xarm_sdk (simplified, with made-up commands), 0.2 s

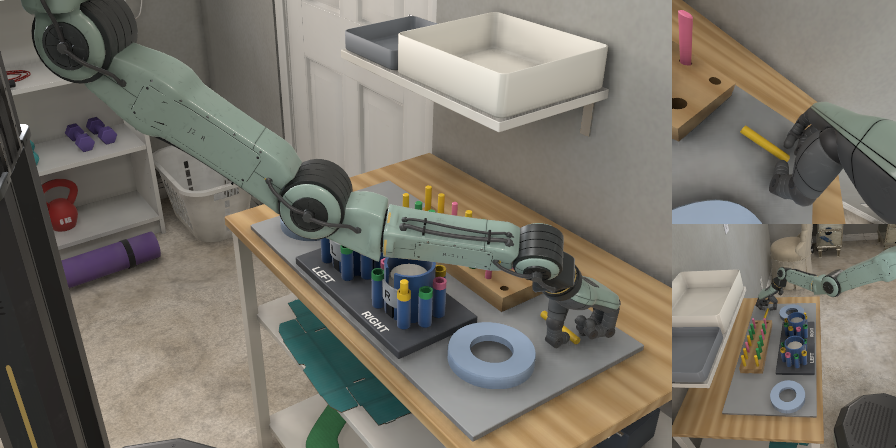R 810 -182 17, 0 0 -100, 96 28 0, 12, tips 22 34 129, 24 79 130, 8 53 90, -14 48 80. Base. Camera 259 -1115 857, 13 85 -51, 98 -17 -4
arm.set_servo_cartesian([810.5, -182.3, 16.7, 179.9, 0.0, 106.5])
arm.set_gripper_position(92)
arm.move_thumb(22.5, 34.1, 128.9)
arm.move_index(23.5, 78.6, 130.5)
arm.move_middle(7.9, 52.7, 89.9)
arm.move_ring(-13.7, 48.2, 79.6)
base.move(0.0, 0.0, 0.0)

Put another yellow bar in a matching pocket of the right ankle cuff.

arm.set_servo_cartesian([810.6, -182.4, 12.1, 179.8, 0.1, 106.5])
arm.move_thumb(22.4, 33.6, 128.5)
arm.move_index(23.2, 78.5, 130.6)
arm.move_middle(7.1, 52.7, 89.5)
arm.move_ring(-13.8, 48.3, 79.6)
